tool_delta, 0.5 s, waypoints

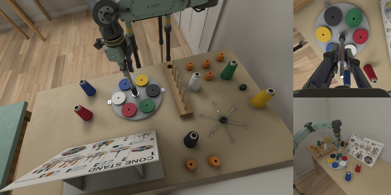R -138 434 375, 0 100 0, -27 0 -96, 15. Base. Camera 646, -11 87 49, 99 13 0

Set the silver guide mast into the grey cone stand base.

R499503501500501630485 B500500500
